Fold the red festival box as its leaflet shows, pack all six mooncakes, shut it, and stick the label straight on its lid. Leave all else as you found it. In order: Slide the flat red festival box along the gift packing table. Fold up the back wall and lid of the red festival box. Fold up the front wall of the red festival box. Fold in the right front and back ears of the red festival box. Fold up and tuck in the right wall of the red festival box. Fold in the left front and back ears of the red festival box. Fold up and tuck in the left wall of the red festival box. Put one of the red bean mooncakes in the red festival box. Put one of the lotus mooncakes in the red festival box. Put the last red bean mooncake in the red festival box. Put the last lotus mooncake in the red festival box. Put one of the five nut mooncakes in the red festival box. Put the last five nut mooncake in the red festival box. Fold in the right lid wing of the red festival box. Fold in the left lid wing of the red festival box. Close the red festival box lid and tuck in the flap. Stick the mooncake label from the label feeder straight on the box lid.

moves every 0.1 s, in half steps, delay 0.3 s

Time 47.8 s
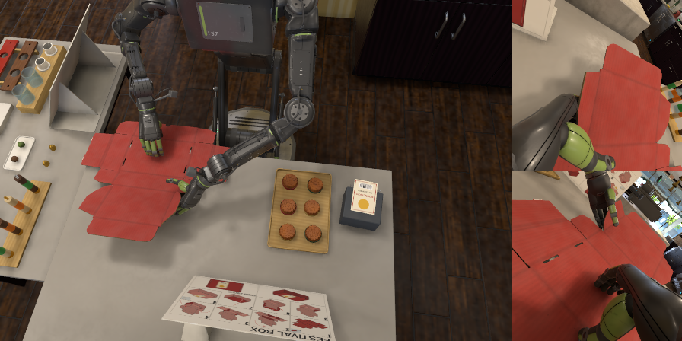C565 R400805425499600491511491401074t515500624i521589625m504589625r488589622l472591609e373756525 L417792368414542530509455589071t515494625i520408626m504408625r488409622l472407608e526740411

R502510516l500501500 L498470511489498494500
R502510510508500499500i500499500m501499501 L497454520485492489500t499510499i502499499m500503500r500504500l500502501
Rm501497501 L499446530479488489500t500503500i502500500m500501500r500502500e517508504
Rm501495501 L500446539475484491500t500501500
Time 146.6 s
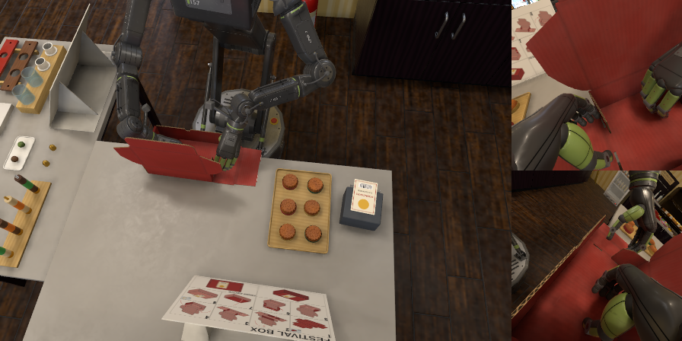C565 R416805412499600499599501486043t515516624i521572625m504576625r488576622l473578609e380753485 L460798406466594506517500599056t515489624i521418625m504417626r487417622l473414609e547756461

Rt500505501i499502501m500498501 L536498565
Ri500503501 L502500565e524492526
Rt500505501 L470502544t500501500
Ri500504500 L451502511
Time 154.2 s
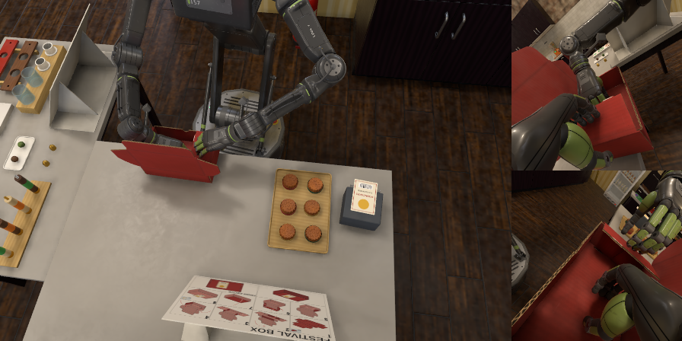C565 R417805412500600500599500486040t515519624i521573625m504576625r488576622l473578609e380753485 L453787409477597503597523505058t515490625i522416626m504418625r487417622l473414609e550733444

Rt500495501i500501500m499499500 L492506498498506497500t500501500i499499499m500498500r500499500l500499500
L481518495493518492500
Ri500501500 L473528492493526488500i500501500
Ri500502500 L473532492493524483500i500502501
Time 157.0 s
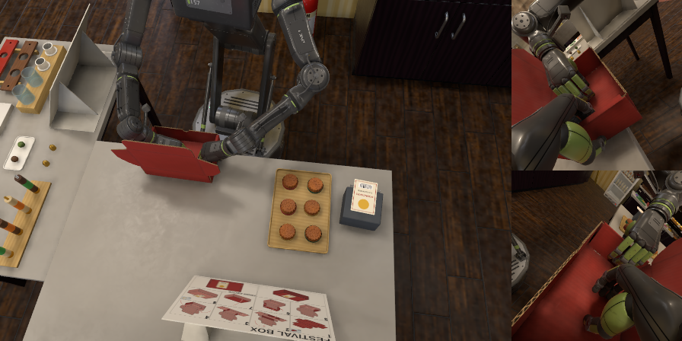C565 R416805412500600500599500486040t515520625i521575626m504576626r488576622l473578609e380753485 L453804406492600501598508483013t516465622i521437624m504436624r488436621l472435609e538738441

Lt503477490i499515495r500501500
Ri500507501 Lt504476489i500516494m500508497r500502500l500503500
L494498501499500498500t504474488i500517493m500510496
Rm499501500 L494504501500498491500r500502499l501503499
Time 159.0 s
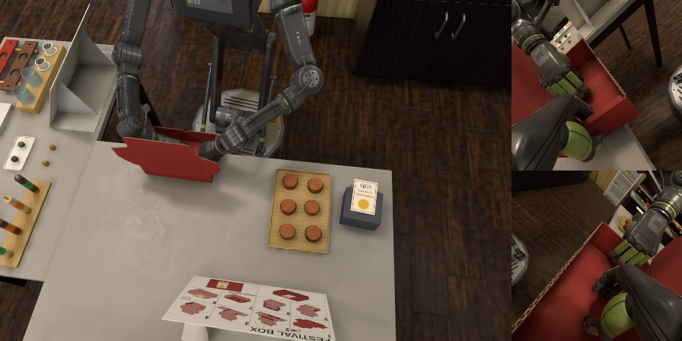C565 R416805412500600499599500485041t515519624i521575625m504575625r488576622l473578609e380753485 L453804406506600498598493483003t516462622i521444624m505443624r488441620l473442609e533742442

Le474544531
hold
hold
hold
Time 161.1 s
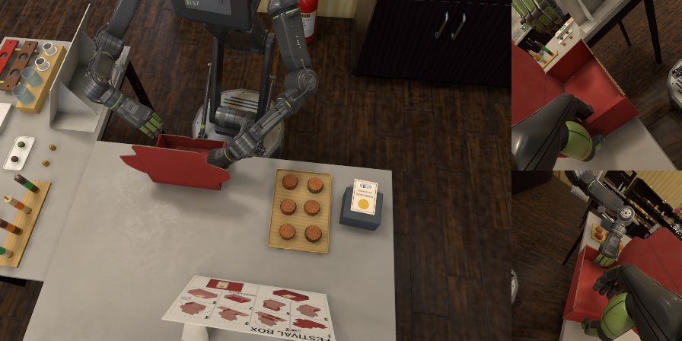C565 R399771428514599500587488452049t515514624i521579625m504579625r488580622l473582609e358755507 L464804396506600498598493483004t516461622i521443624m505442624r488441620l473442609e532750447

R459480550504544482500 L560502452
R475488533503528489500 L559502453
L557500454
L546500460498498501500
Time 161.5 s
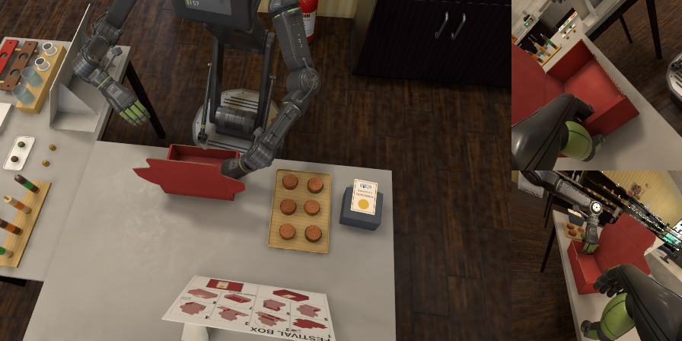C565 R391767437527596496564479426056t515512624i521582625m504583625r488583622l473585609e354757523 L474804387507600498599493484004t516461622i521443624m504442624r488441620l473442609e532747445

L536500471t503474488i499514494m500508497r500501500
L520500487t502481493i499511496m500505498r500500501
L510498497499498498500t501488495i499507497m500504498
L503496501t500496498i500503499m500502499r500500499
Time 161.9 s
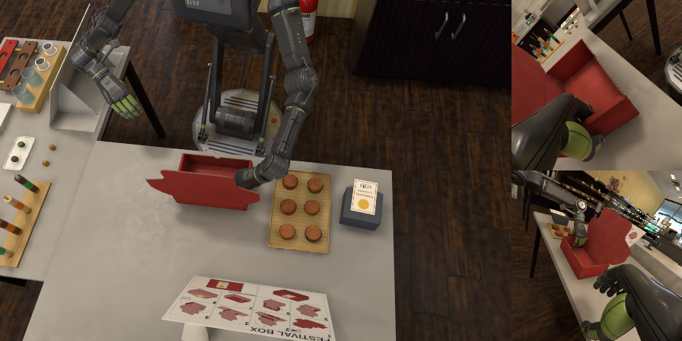C565 R388766441531595493553477419057t515511624i521583625m504583625r488583621l473585609e353758530 L485804378506600498599493485004t516461622i521443624m504442624r488441620l473442609e530742441

R501498502 L503496501t500500499i501500500m501500500r500500499l500499500
L500494500t500502500i500498500m500497500r500497499l500497500
L501486502t500503500i500495500m500495500r500495500l500495500
L499452503t500509501i499491500m500492500r500494501l500491500
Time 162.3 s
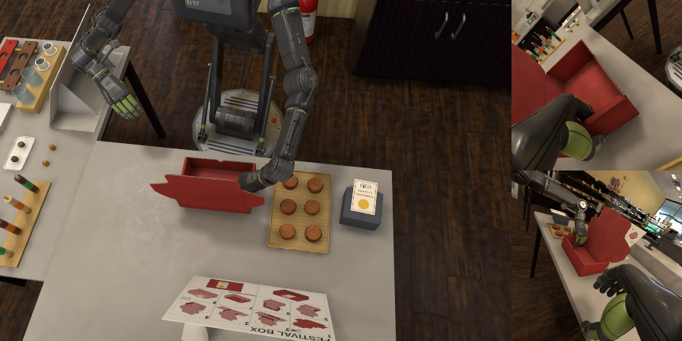C565 R388766441531595493554477419057t515511624i521583625m504583625r488583621l473585609e353758530 L488804377507600498599493486005t516462622i521442624m504442624r488441621l473442609e529741440

L500416504t500509501r500495501l499492501
L502398503i500496501r500497501
L505402509500498500500t499505501i500497501m500497501r500496501l500495500
L514430529496486505500l500497500
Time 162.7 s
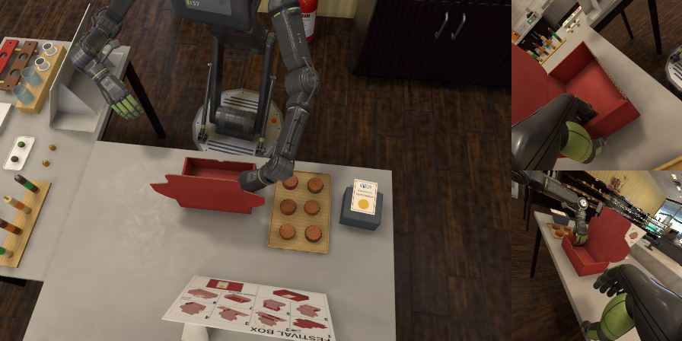C565 R388766441531595493554477419057t515511624i521583625m504583625r488583621l473585609e353758530 L488800376507600498599493486015t516467623i521437625m504436624r488436620l473436609e531740440

L529458552492472511500t500505501i500496500m500496501r500495500l500495500
L543484572490464515500m500497500r500496500
L546496582489458518500t500505500i500495500m500495500r500495500l500495500
L545504585489456518500t500504500r500496500
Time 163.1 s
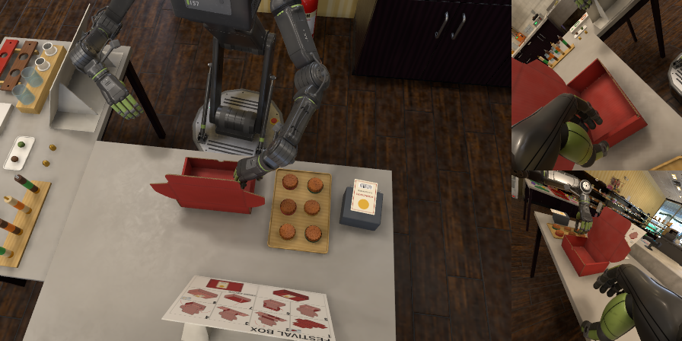C565 R387766441531595493554477419057t515511624i521583625m504583625r488583621l473585609e353758530 L489781378506600496599494491029t515475624i521431626m504431625r488431621l473429609e540737442

L543504581488458516500i500497500m500497500r500497500l500497500e605474611
L544502579488458516500t500504500i500497500m500496500r500496500l500496500e608428602
L542502575488458516500t500501500i500499500m500499500r500499500l500499500e601378583
L528502558492470511500t500505500i500495500m500495500r500495500l500495500e567382545
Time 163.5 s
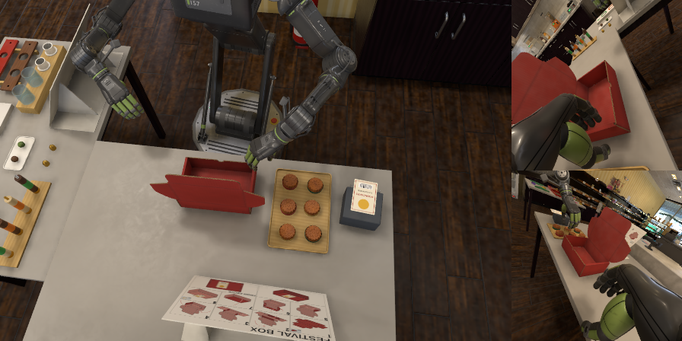C565 R388765441531595493554477419057t515511624i521583625m504583625r488583621l473585609e353758530 L498779394497599488598505521039t515480624i521426626m504426626r488426621l473424609e565741463

L513500536498484508500i500496500
L506500519498490505500
L508500514497492504500
L510500513498492501500
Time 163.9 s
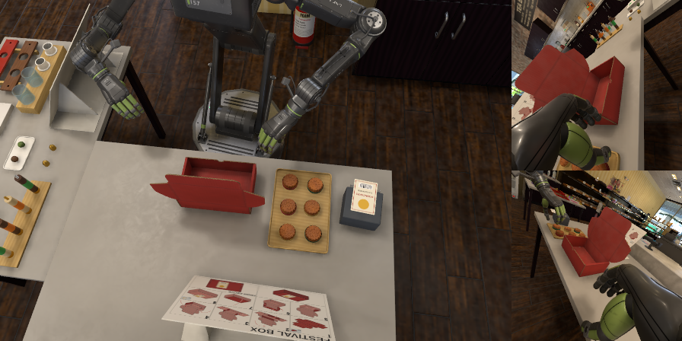C565 R388765441531595493554477419057t515511624i521583625m504583625r488583621l473585609e353758530 L507779408493597477587518546045t515483625i521423626m504423626r488422621l473420609e584720480

L507498517498492501500
L505498518497494504500
L505500518497494504500
L505500518499494503500e507490512
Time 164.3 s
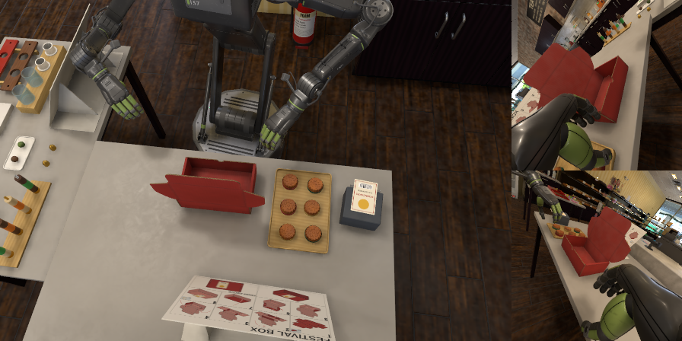C565 R388766441531595494554477419057t515511624i521583625m504583625r488583621l473585609e353758530 L508779411491596475583521551052t515486625i521420626m504420626r488419621l473417609e587712481

L504498516499492503500e506510522
L504498516497492504500e507524533
L506498515497492502500e505534538
L507500512
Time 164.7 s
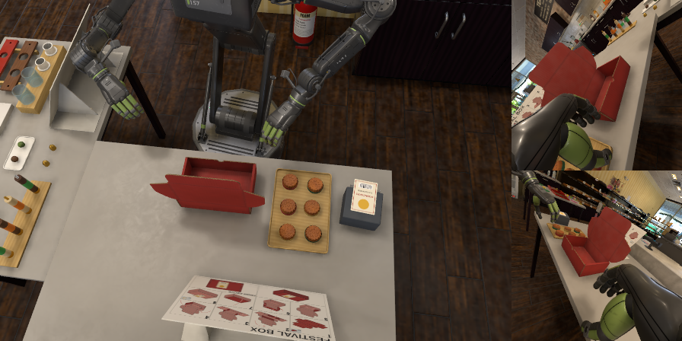C565 R388766441531595493554477419057t515511624i521583625m504583625r488583621l473585609e353758530 L509779414490596473580524555052t515486625i521420626m504420626r488419621l473417609e588707482

hold
hold
hold
hold
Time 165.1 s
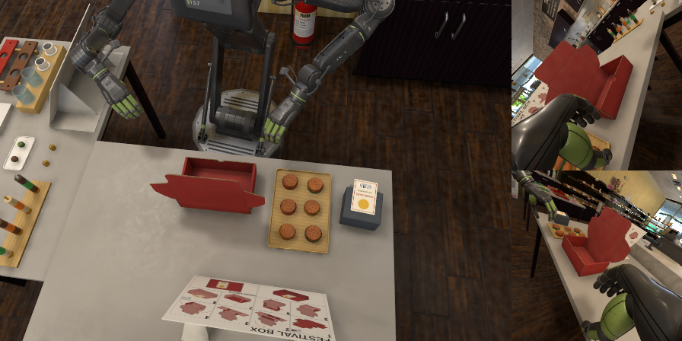C565 R388766441531595493554477419057t515511624i521583625m504583625r488583621l473585609e353758530 L511779417490595471577526559052t515486625i521420626m504420626r488419621l473417609e589712489

hold
R500496504 L501496502
R498496505
R498498505
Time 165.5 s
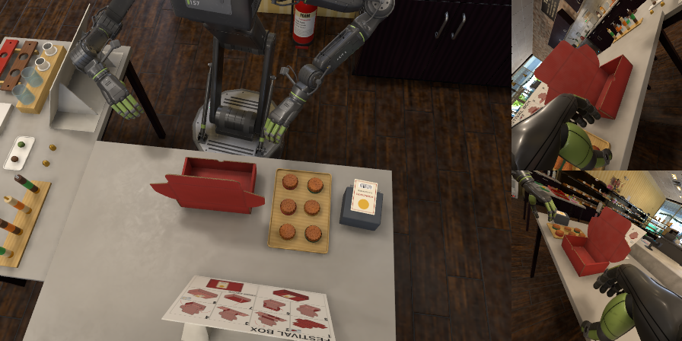C565 R388766441531595493554477419057t515511624i521583625m504583625r488583621l473585609e353758530 L511779417490595471577525559052t515486625i521420626m504420626r488419621l473417609e589712489

L499498503
hold
L499498503
B505503500
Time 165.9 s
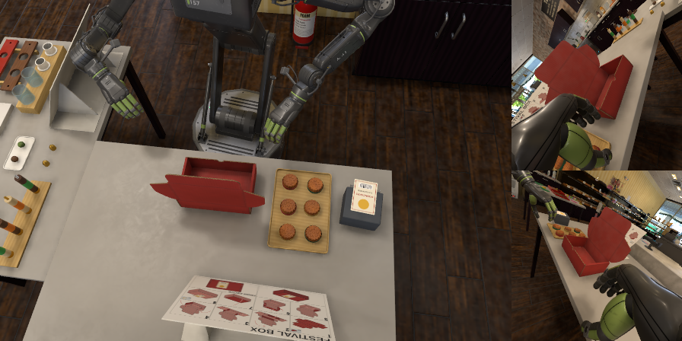C565 R388765442531595493554477419057t515511624i521583625m504583625r488583621l473585609e353757530 L511779417490595471577525559052t515486625i521420626m504420626r488419621l473417609e589712489

B515511499
B527520497
B538527496
B544531496
B545532496
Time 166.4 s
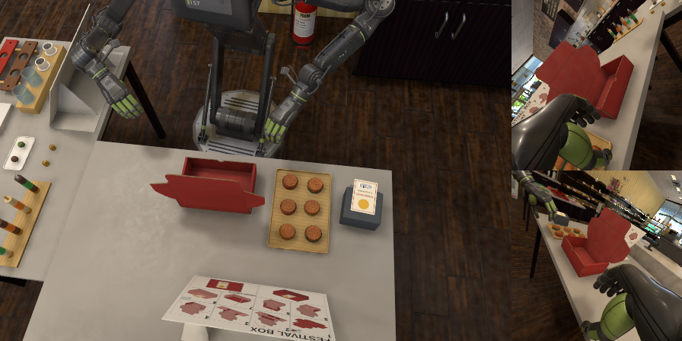C565 R388765440531595493553476419057t515511624i521583625m504583625r488583621l473585609e354757527 L511778416491595470577526558052t515486625i521420626m504420626r488419621l473417609e590712486

B540529496
B532523497
B520514498
hold
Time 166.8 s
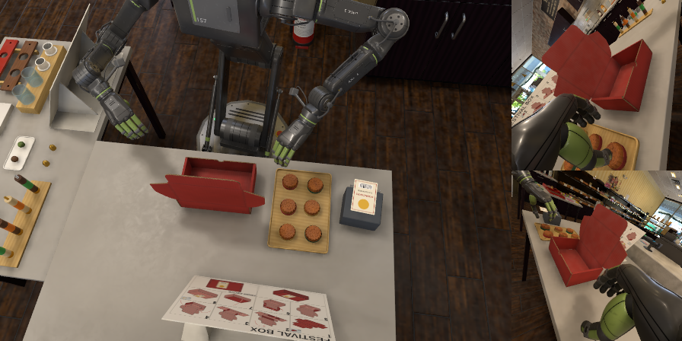C565 R396766416530595493552477418057t515511624i521583625m504583625r488583621l473585609e362757504 L518780389490595472578525558052t515486625i521420626m504420626r488419621l473417609e598712459

hold
hold
hold
hold
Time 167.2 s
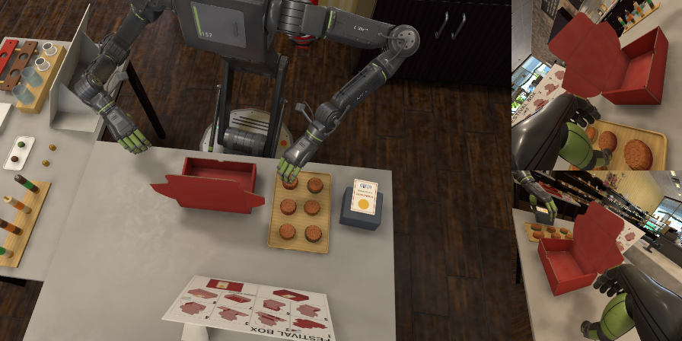C565 R398766408530595493552478418057t515511624i521583625m504583625r488583621l473585609e364757499 L520780381490595472578525557052t515486625i521420626m504420626r488419621l473417609e600713453

hold
hold
hold
hold
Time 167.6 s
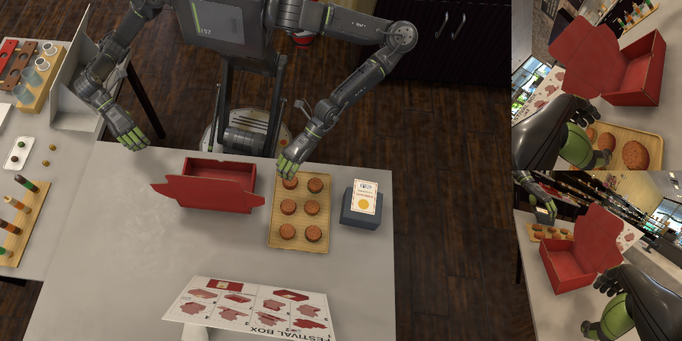C565 R397765409531595493552477418057t515511624i521583625m504583625r488583621l473585609e364757498 L520779383490595471578525557052t515486625i521420626m504420626r488419621l473417609e599712453

hold
Le499518510
L500498500e497540523
Le494552529
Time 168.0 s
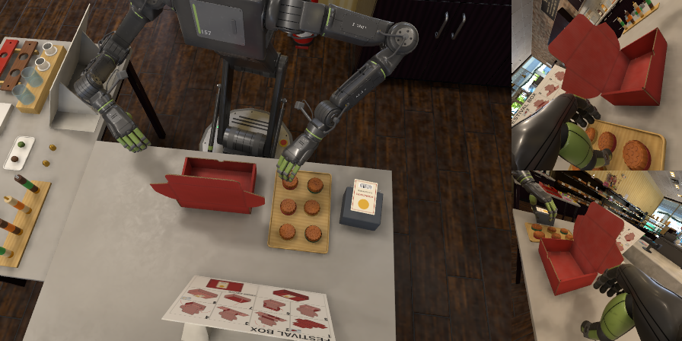C565 R397765409531595493552477418057t515511624i521583625m504583625r488583621l473585609e364757498 L520779382490595471578525557052t515486625i521420626m504420626r488419621l473417609e599712453

Le490558531
Le487562533
Le481568534
Le484548523
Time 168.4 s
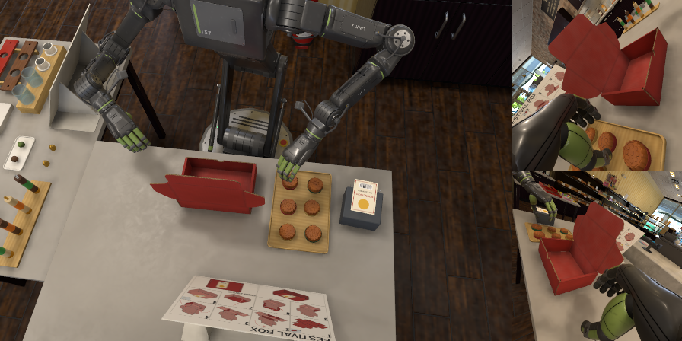C565 R397765409530595493552477418057t515511624i521583625m504583625r488583621l473585609e364757498 L520779382490595471578525557052t515486625i521420626m504420626r488419621l473417609e599719457

hold
hold
hold
Lt500503501i500496501m500499500r500501500
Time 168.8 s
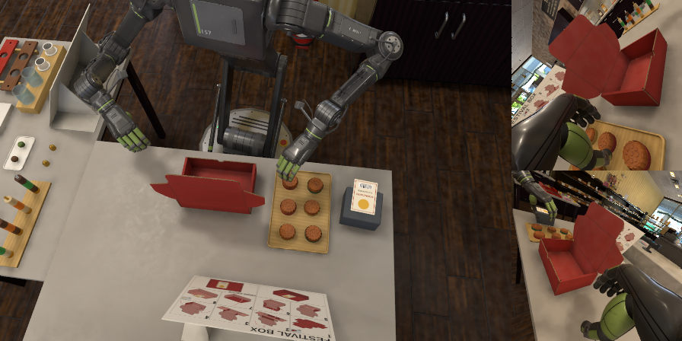C565 R397765409530595493552477418057t515511624i521583625m504583625r488583621l473585609e364757498 L520779382490595472578525557052t515486625i521420626m504420626r488419621l473417609e595731463

Lt500511501i501489501m500492501r500513496l500505500
Lt500519500i502480500m501483501r501531480l503526493
Lt500521498i502481498m502478500r502538456l506542474
Lm502483499r502524453l505534457
Lt500507498i501495498r501508469l503516462
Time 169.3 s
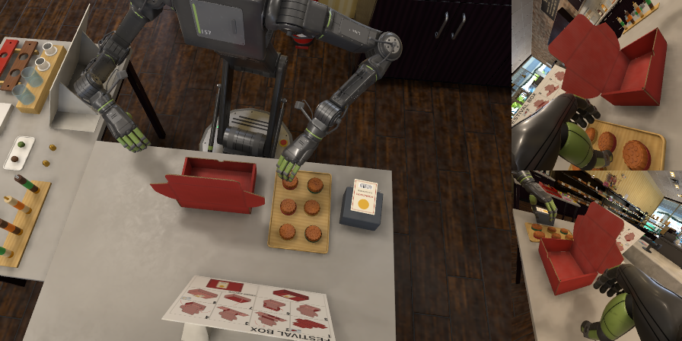C565 R397765409531595493552477418057t515511624i521583625m504583625r488583621l473585609e364757498 L520779382490595472578525557060t515491625i521415627m504417626r488423620l473418610e595732463

Ll500502478
Lr500499497l500500492
L498496501r500500498l500499497
L499488503l501500498
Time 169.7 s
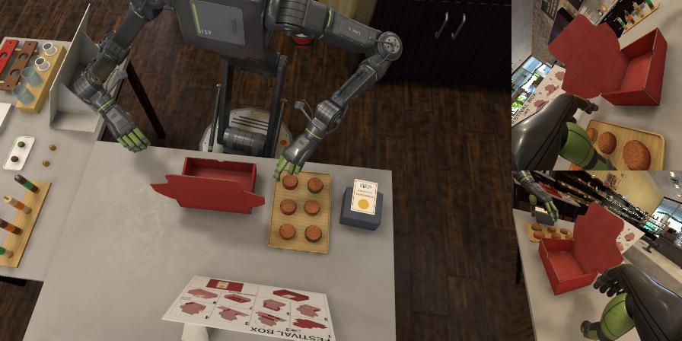C565 R397765409531595493552477418057t515511624i521583625m504583625r488583621l473585609e364757498 L520779382490595472578525557096t515511623i523399626m506395626r490460570l479461569e595732463

L499482503
L502490503
L502504503
L501510502
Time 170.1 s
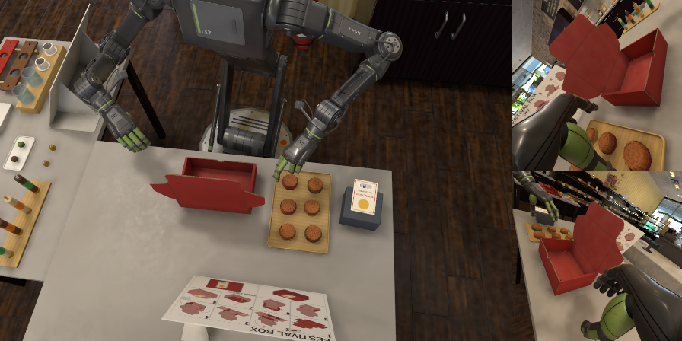C565 R397765409531595493552477418057t515511624i521583625m504583625r488583621l473585609e364757498 L520778382490595472578525557096t515512623i524399626m506394626r490460566l478461560e595731463

L499510503
L499510503498500501500
L501512502t500490502i500503500m500505500
L502512503i500509500m500511500
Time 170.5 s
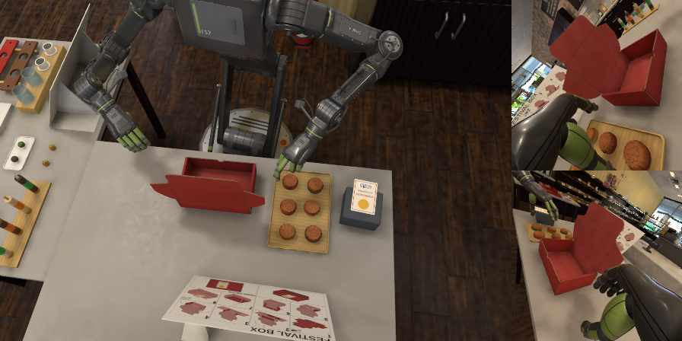C565 R397765409531595493552477418057t515511624i521583625m504583625r488583621l473585609e364757498 L520778382490595472578525557096t515512623i524398626m506394626r490460566l479461560e596731463

L501516502t500492501m500511500
L501532502t500496500m500504500
L500544500t500497500m500504500
L498532501t500499500i500498500m500500499
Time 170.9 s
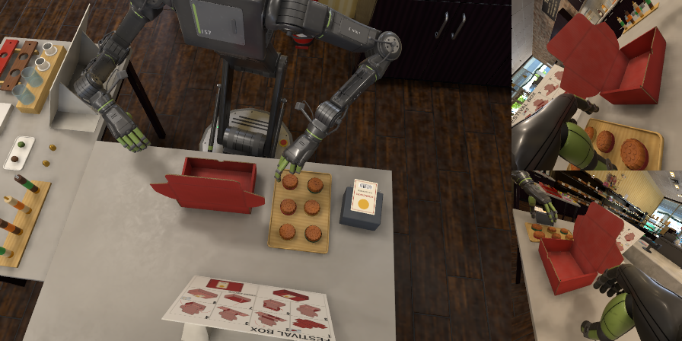C565 R397765409531595493552477418057t515511624i521583625m504583625r488583621l473585609e364757498 L521781383490595471578526557088t515505625i523404627m506400626r490460566l479461560e595732464

Lt500492501i500503500m500505500r500500499l500500499
L499500503t500498500i500501500m500502500r501500500l500499500
Lt500490500i500504500m500506500r500500499l500500499
L501502502t500504500i500499500m500500499r500500501l500500501
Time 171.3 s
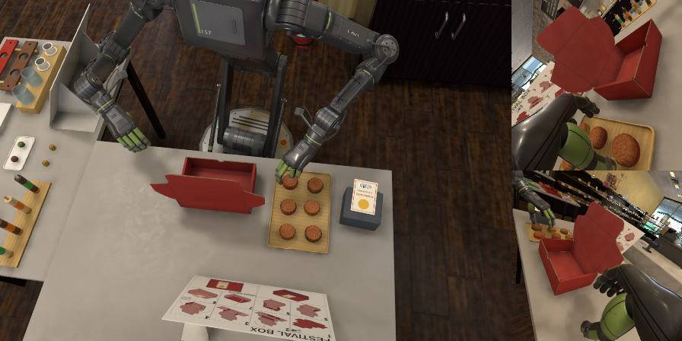C565 R397765409530595493552477418057t515511624i521583625m504583625r488583621l473585609e364757498 L521789383490595471578526557079t515500625i524407626m506406625r490460566l479461560e594735464

L501520502t500503500m500499500
L503540501501500502500t500505499m500497500
L503548501t500501499
L503548501
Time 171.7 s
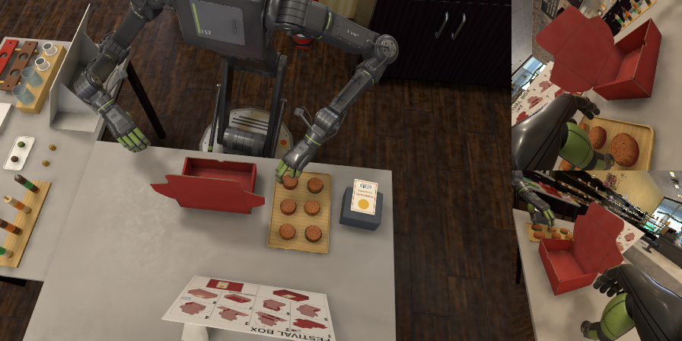C565 R397765409531595493552477418057t515511624i521583625m504583625r488583621l473585609e364757498 L521789383490595471578526557069t515494625i523410626m506411625r490460565l479461559e594735464

L501542502
L501534502
L501518502
Lt500496500i500503499m500503500
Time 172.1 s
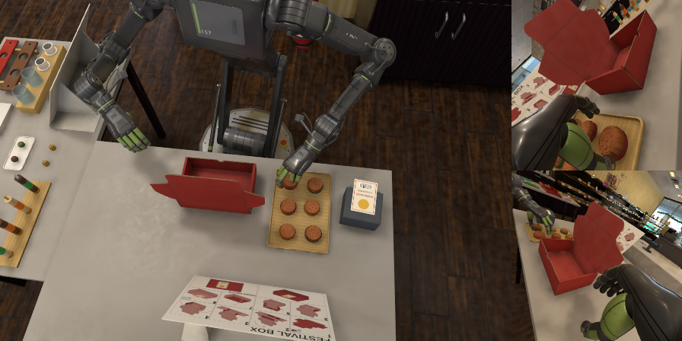C565 R397765409530595493552477418057t515511624i521583625m504583625r488583621l473585609e364757498 L521799383489595472578526557075t515498624i524408626m506408625r490460566l478461560e592738464

L501510502t500494501i500501500r500500499l501500499
Lt501489501i500504500m500506500r500500497l501500497
Lt501498500i500501500m500501500r500499500l500500499
Lt500495500i500504500m500503500r500500501l500500501
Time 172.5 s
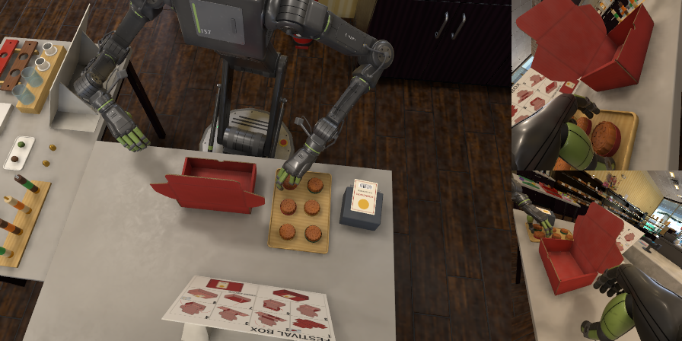C565 R397765409531595493552477418057t515511624i521583625m504583625r488583621l473585609e364757498 L521803383489595472578526557074t515498624i523409626m506408625r490460566l478461560e591739464

Lt501496500i500501500m500502500r500500501l500500501
Lt501490500i500504500m500506499r500500498l500500498
Lt501483500i500506500m500508499r500500497l501500497
Lt501487500m500506500r500500497
Lt502487499i500507500m500506500r500500497l501499497
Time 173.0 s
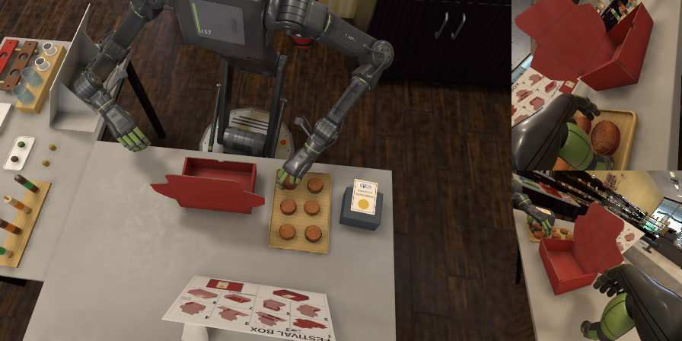C565 R397765409531595493552477418057t515511624i521583625m504583625r488583621l473585609e364757498 L521803383490595472578525557067t514496624i523413626m506414625r490460566l479461559e591740464

Lt501505500i500501500m500497501r500500502l500500502
Lt501506500i500499500m500496501r500499503l500500503
Lt501507501i500499500m500495501l500500504
Lt502507501m500498500r500500502l500500502
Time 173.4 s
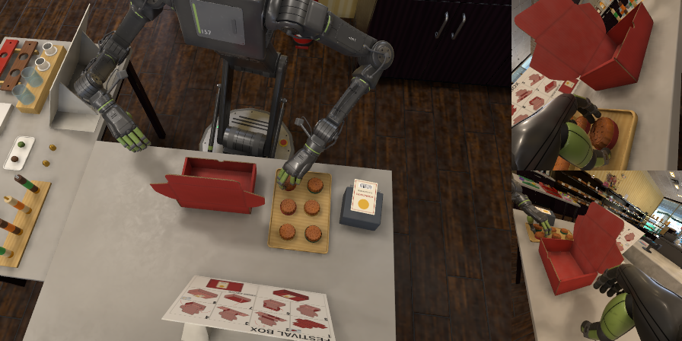C565 R397765409531595493552477418057t515511624i521583625m504583625r488583621l473585609e364757498 L521804383489595472578526557050t514484624i524418626m506421625r490460562l479461556e591740464

Lt501499500i500501499m500502499
Lt501492499i500504500m500506499r500500499l500500498
Lt502486498i500507500m500508499r500500497
Lt501493499i500504500m500503499l501500497
